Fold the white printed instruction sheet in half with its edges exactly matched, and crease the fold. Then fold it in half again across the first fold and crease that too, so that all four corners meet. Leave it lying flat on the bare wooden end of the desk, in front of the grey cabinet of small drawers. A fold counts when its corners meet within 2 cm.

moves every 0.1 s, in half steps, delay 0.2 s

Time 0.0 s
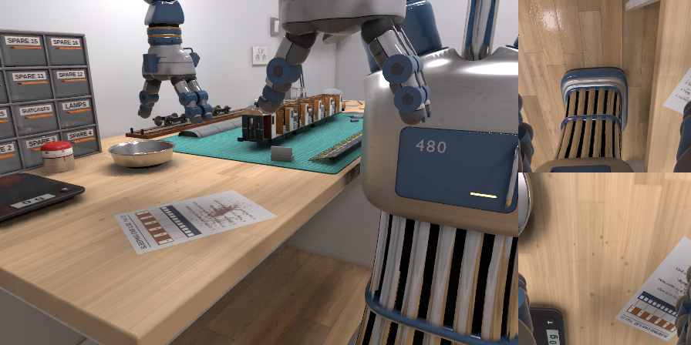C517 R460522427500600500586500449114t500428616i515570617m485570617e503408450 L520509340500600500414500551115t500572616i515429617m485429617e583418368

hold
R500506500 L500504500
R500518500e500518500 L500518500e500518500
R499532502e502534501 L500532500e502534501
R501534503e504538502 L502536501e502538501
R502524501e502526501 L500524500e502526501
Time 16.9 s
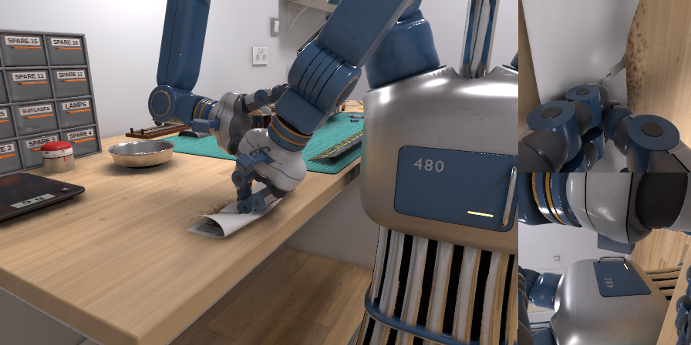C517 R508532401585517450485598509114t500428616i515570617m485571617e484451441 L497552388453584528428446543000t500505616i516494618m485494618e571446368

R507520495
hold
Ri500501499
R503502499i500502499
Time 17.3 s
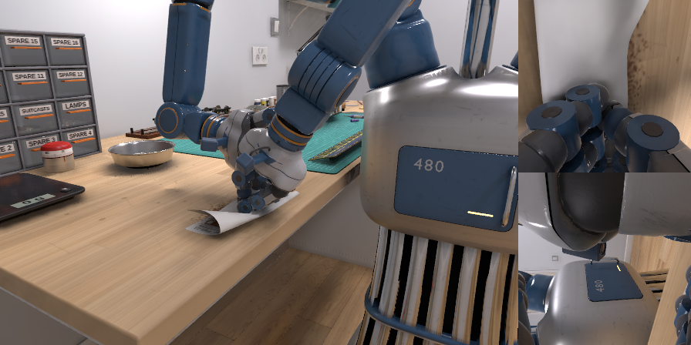C517 R510537400585517450485598509114t500428616i515569618m485569618e484454440 L497552388453584528428446543000t500505616i516494618m484494618e571446368

Ri500503499
Rm500504498
Ri499504499
Ri499504498m500505498
Ri499505497
Rm500505498
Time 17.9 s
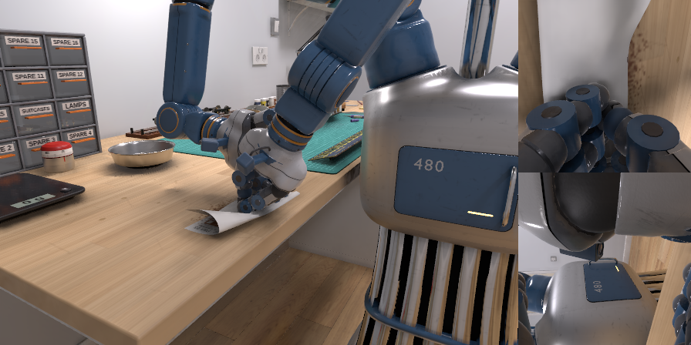C517 R510538400584518449484598509114t500428616i515568619m485569618e484454440 L497552388453584528428446543000t500505616i516494618m484494618e571446368

Ri500506496m500505497
Ri500507495
Ri500507495m500506496
Ri499508494
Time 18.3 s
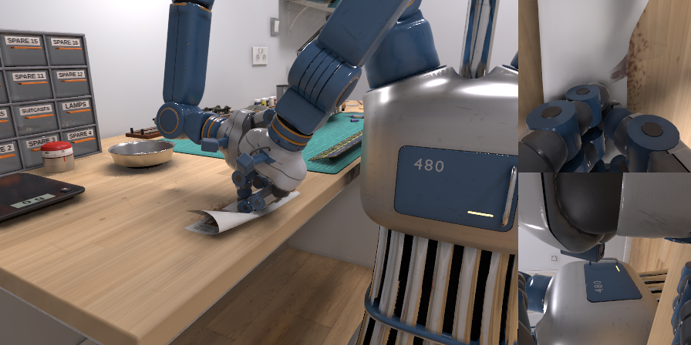C517 R511538400585518450485598509114t500428616i515568619m485569618e484454440 L497552388453584528428446543000t500505616i516494618m484494618e571446368

Ri499508493m500506496
hold
Ri500507493m500506497
hold
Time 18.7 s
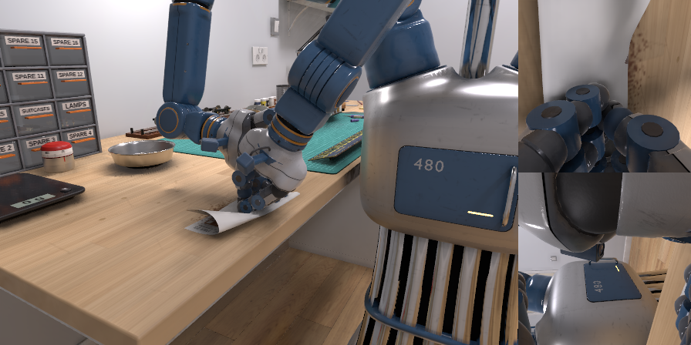C517 R510538400584518450484598509114t500428616i515569617m485570617e484454440 L497552388453584528428446543000t500505616i516494618m484494618e571446368

Ri500506497m500506498
hold
Ri499505499m499506498
Ri499504500
Ri499505500
hold
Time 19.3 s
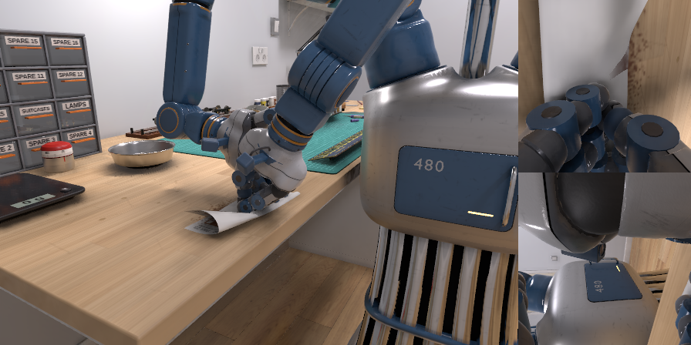C517 R511537400585518450485598509114t500428616i515571615m485570617e484454439 L497552388453584528428446543000t500505616i516494618m484494618e571446368

Ri500505499m500507496
Ri500505498
hold
hold
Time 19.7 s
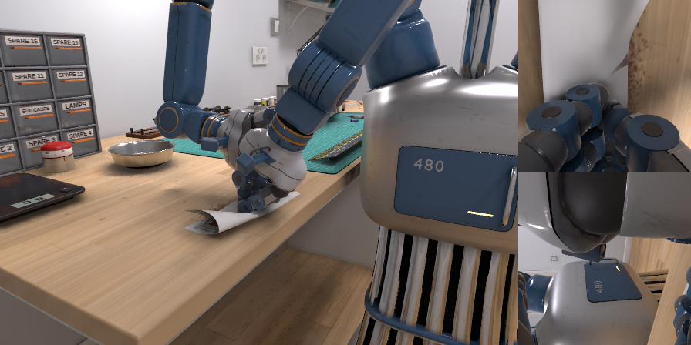C517 R510537400584518450484598509114t500428616i515570618m485570618e484454440 L497552388453584528428446543000t500505616i516494618m484494618e571446368

hold
Rm500507496
Ri500506497
Rm500508497 L501492498
Ri500507497 L501478494499500497500
L498474481498500495500
L493484463496500494500
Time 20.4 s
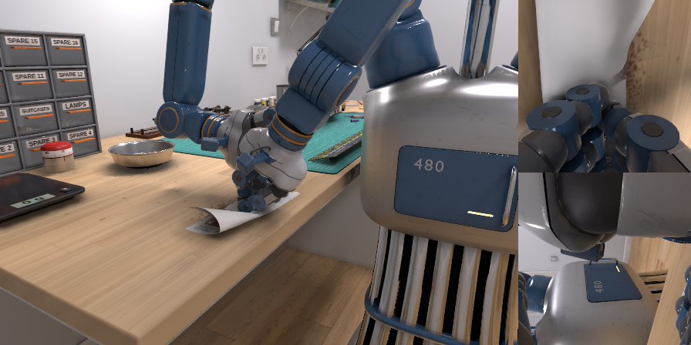C517 R510537400584518449485598509114t500428616i515570618m485570617e484454440 L498551388454584528428446543000t500505616i516494618m484494619e571446368

Ri500507496 L496500458495500496500
L506514465
L512522475
L512522484
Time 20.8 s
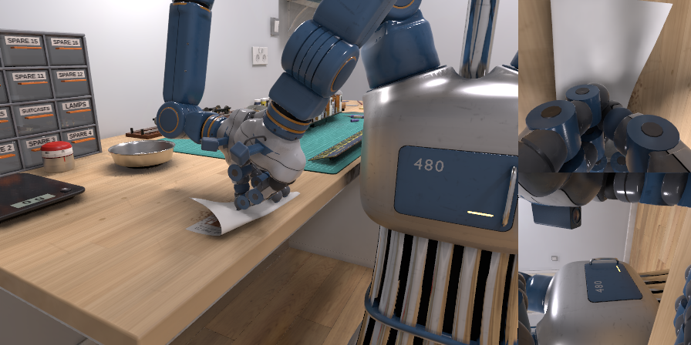C517 R511537400585518450485598509114t500428616i515570618m485570618e484454440 L497548380457586526426450545000t500505616i516494618m484494619e571443370

R503498499501500503500m500508495 L509514491
R506484496505500507500i500507496 L506506496
R503482484508500511500
R495490464508500515500i500500499m500501500
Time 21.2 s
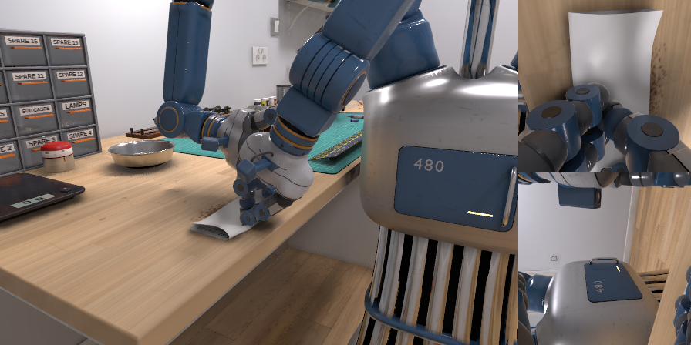C517 R511537400584520450483598510114t500428616i515573616m485573616e485451439 L499552377457586526426450545000t500505616i516495618m484495618e572445367

R495502460507500512500i500496502m500496503
R500512467506500510500i500495503m500494504
R504516478503500508500m500494503
R503514488502500505500
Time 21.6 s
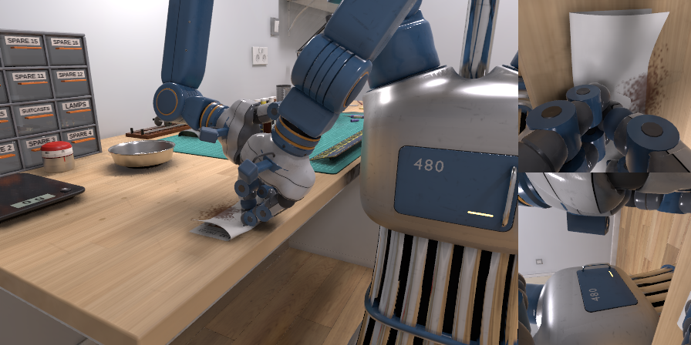C517 R511535393582530451474595516114t500428616i515574615m485576615e487446435 L499552377457586526426450545000t500505616i516495618m484495618e572445367

R504510500 L497504496
R507506508m501500499 L494504490501500498500
R512504517500500500500 L488502479
R519502529 L481502466
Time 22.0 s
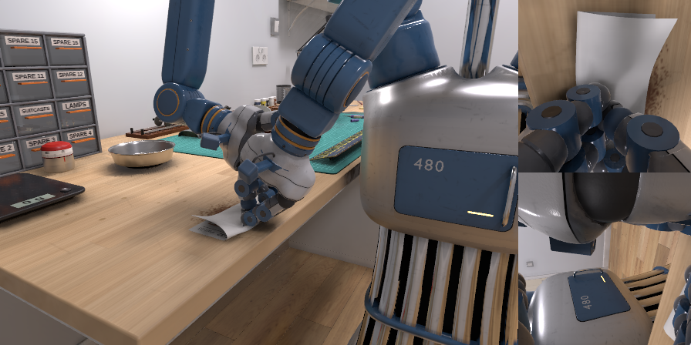C517 R511538391581534452471594517114t500428616i516569618m485569618e487446434 L499552376457586526426450545000t500505616i516495618m483495618e572446368

R526502543i497503498m498503499 L474502457
R529502551i497504498m498503499 L471502450
R523502540i497504498 L478502463
R513500519i497505498m497504498 L491502482
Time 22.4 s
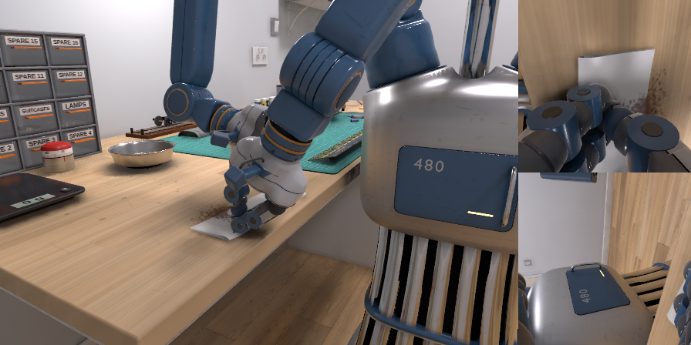C517 R516538397581534452470594517114t500428616i517568618m487568618e487444438 L494552369457587526426450545000t500505616i516495618m483496618e570451368

Ri497505498m496505498
R501502503
Ri497505497
Rm497505498
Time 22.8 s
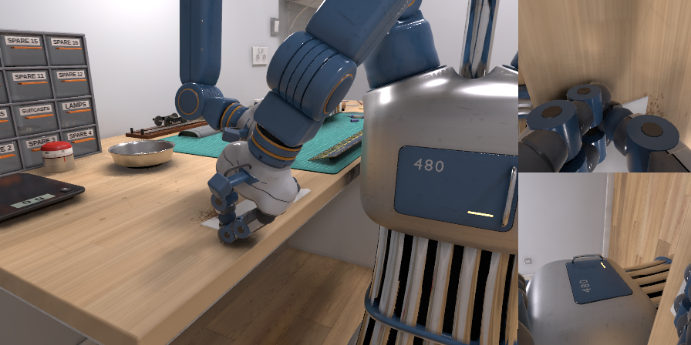C517 R518538401581534452470594517114t500428616i515569618m485569618e487444439 L493552365457587526426450544000t500505616i516495618m482496618e569452368

hold
Ri498506497m497506497
hold
hold
Rm497507496
hold
Ri499506497
Rm497507496
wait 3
Rm497507497
hold
Ri500507497
Rm497508496
hold
hold
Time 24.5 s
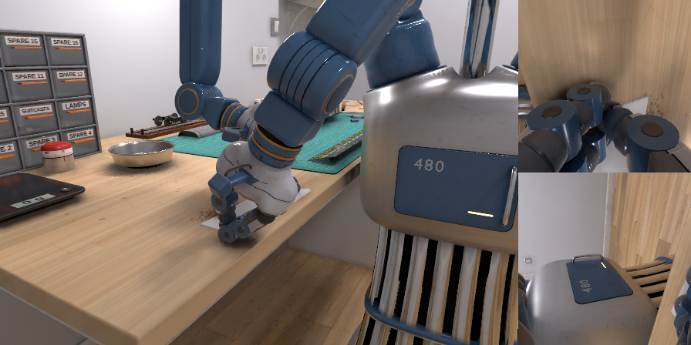C517 R518538401581534452470594517114t500428616i515570617m485570618e487444439 L493552365457587526426450544000t500505616i516495618m482496618e569452368

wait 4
Rm497508495
hold
hold
Ri500508496m497508496
hold
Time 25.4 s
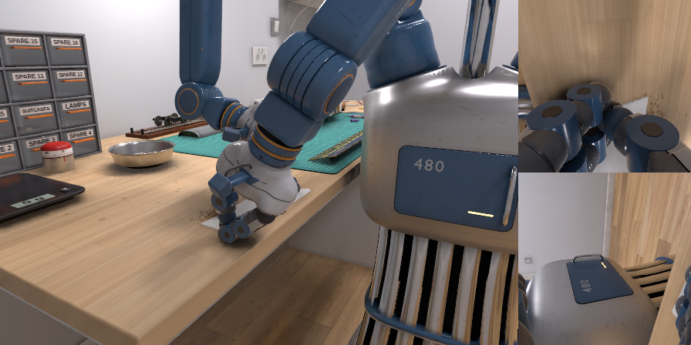C517 R518537401581534452470594517114t500428616i515570618m485571617e487444439 L493552365457587526426450544000t500505616i517495618m482496618e569452368

hold
Ri500508495
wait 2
Ri501508494m496508496
Ri501508494
Ri501508493
hold
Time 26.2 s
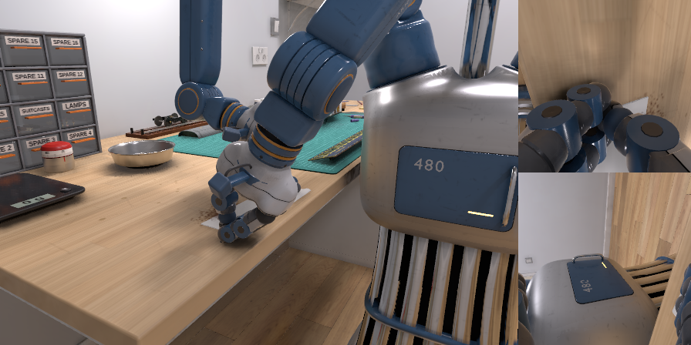C517 R518537401581534452471594517114t500428616i515570618m485570618e487444439 L493552365457587526426450544000t500505616i517495618m482496618e569452368

hold
Ri501507494m496509494
hold
Ri501506497m496510494
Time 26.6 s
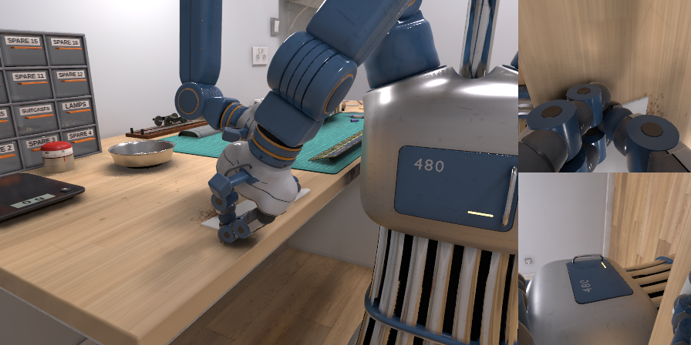C517 R518537401581534452470594517114t500428616i515572615m485569618e487444439 L493552365457587526426450544000t500505616i517495618m482496618e569452368

Ri501505498m496510493
Ri501505499m496510493
Ri501504499m496510492
Ri501504500
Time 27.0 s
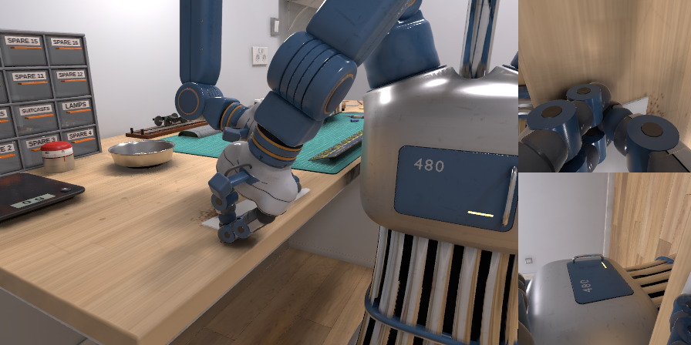C517 R518537401581534452470594517114t500428616i515572614m485569619e487444439 L493552365457587526426450544000t500505616i517495618m482496618e569452368

Rm497510492
Ri501504499m497509493
hold
hold
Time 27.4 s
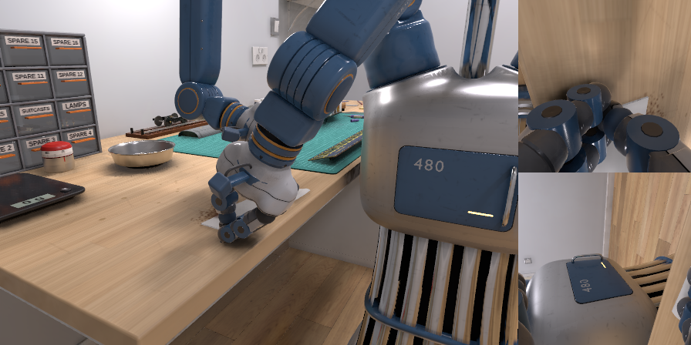C517 R518537401581534452470594517114t500428616i515571617m484572615e487443439 L493552365457587526426450544000t500505616i517495618m482496618e569452368

R501502503m498507497
R500492500 L500502500
R497482492501502498500m498506498 L500504500
R488484465501506498500i500501500m499504499
R480494439500510500500i499497501m501497503 L500506500
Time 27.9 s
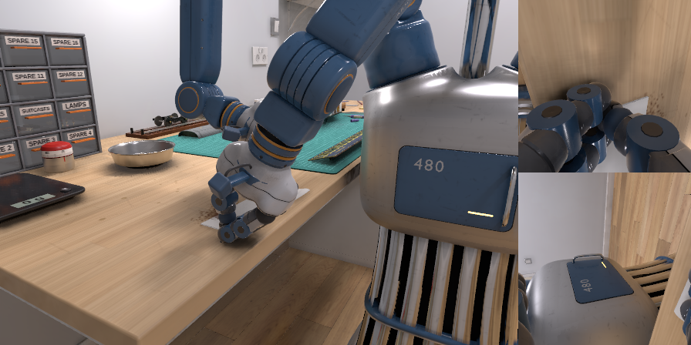C517 R518536401581534452470594517114t500428616i516574616m483576613e488442439 L493552365457587526426450544000t500505616i517495618m482496617e569452368

R481506447500510500500i499496502m503493505
R489514468
R495516487m502494503 L499504502
R499514497500502500500
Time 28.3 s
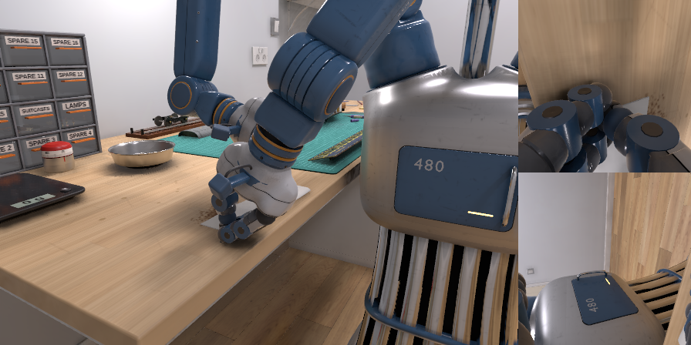C517 R514536391578534447472594520114t500428616i515572617m484575615e488444436 L493552365457586526426450544000t500505616i516496617m483497617e569452367

R504508506
R511504514
R520502527
R528502542i499503499
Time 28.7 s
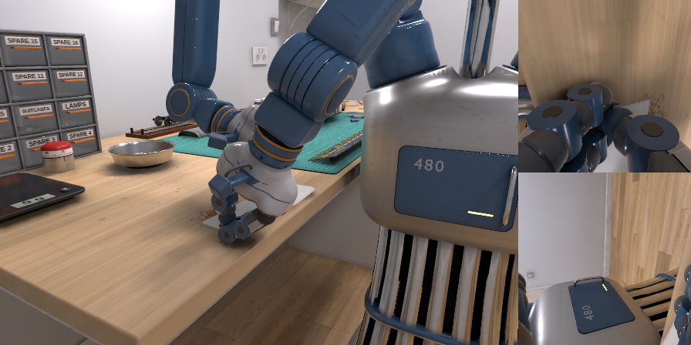C517 R515538390577534446472594520114t500428616i516568618m486569618e487445436 L493552365457587526426450544000t500505616i517496617m482497617e569452367

R538502556m498503499
R539502561i498504498m497503499
R525502541m497504499
R508502515i498505498
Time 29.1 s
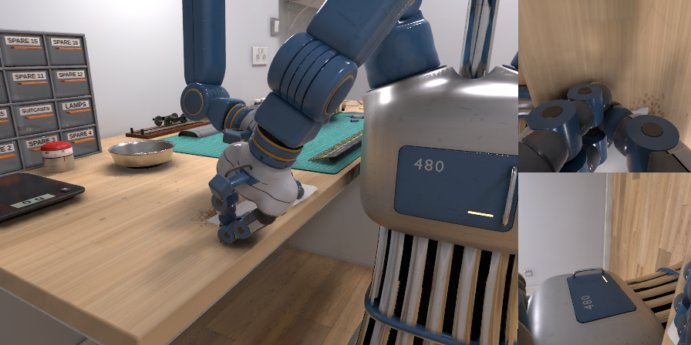C517 R520538398577534446471594519114t500428616i517568619m487568618e487443440 L493553365457587526426450544000t500505616i517496617m482497617e569452367

Ri498505498m498505498
hold
R501502503i499506497 Lt500501499i499500501m502499501
Rm498506497
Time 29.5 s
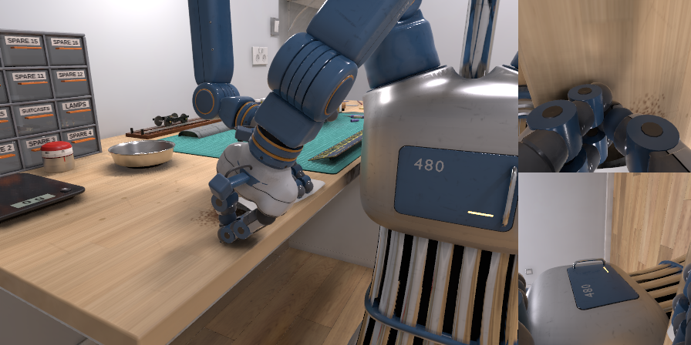C517 R523538403577534446472594519114t500428616i515569619m485568619e487443442 L493553365457587526426450544000t500505616i517496617m482497617e569452367

hold
R501488503500496500500i499506496 L500486500501500503500t500501500i499498501m502498501
R500462504500488500500i499507496m498506496 L504458497502500505500
R503456504500480500500i500502499m500502499 L520450496507500512500i498499501
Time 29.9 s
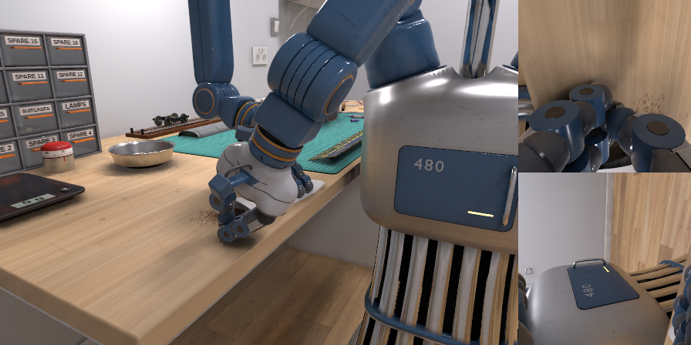C517 R523537403578534447471594519114t500428616i514571617m484571617e487442442 L493552365456586526426449544000t500507615i517496618m482497617e570451367

R504474502502474501500i501498501m501498501 L545468495513500519500i498500500
R499490497502470501500 L570486493517500528500
R496494494501468503500i501497502m501497501 L587492495523500535500e641540359
R496494494502466505500 L595492497524500538500e663576368
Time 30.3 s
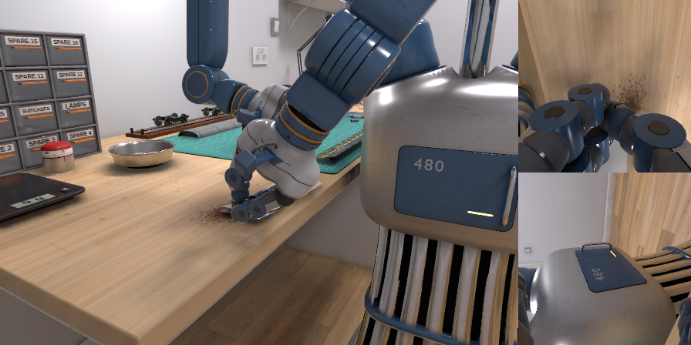C517 R523530403586535463468594514114t500428616i515573616m484572617e491436437 L502544364445576533434436539000t500507615i516495618m483497617e585447350

R492496494501460507500 L594492498523500540500i499500500e671608393
R488498492501456507500 L582500500523502540500e655620430
R485498489502452510500i500499500e508502473 L563510499520502536500e626616465
R483498490500446513500e524502441 L550522502520500532500
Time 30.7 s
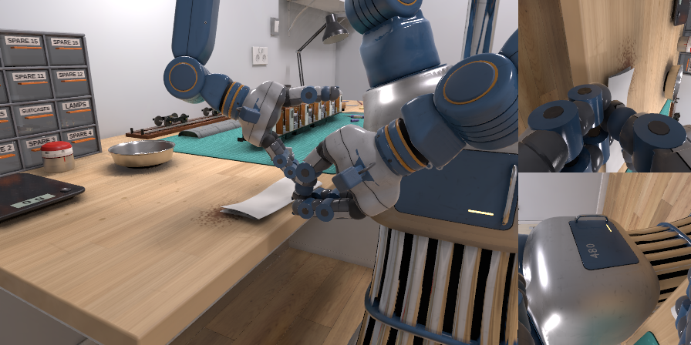C517 R521530401591540490460592504114t500428616i515571617m484570617e493437428 L522543363426551544456414526000t500507615i517495618m483497617e621467327

R478500490498442514500 L547536503518500531500
R477502487496438513500 L545550499519500529500
R472502489495432515500 L537562502518500527500
R465502490492428516500 L529572505517500526500
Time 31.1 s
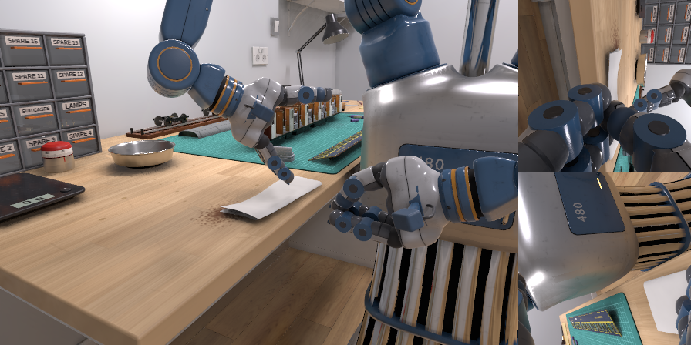C517 R517530398582549529453587483114t500428616i515570617m484570617e498437415 L533551363417525550478403513000t500507615i517495618m483497617e639491327

R459504489488424516500 L524580505515500525500
R462504491489436513500 L516566503510500520500
R480502495495468506500 L507534503
hold
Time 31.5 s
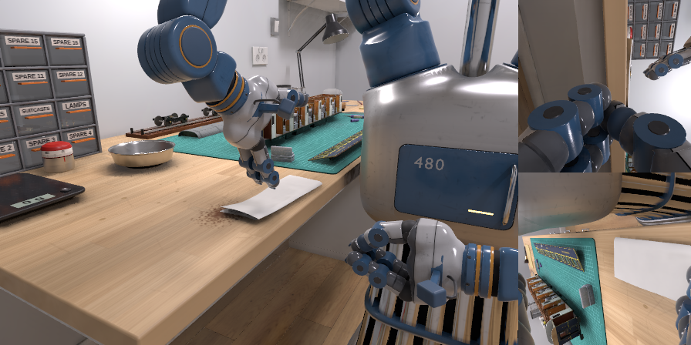C517 R509530396554560559459580456114t500428616i515570617m484570617e504437407 L538566364414506551495400503000t500507615i517495618m483497617e641508333

hold
R502500501
hold
hold
R501500503
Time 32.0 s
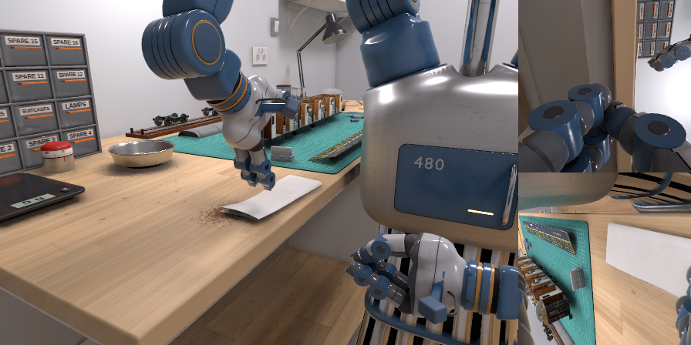C517 R508530396549562562462579452114t500428616i515570617m484570617e506437404 L538568364414504551497400502000t500507615i517495618m483497617e641512335

hold
R501500503
hold
hold
hold
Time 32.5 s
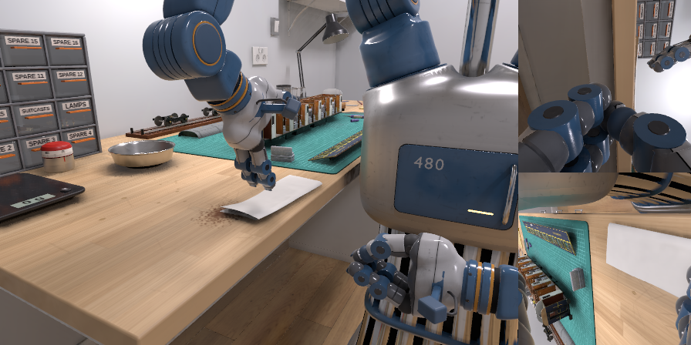C517 R508531396549561562462579452114t500428616i515570617m484570617e506437405 L538568364414504551497400502000t500507615i517495618m483497617e641512335

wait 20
R504522506500494500500
R506544512500490500500
R503544508
R501532503
R500518500
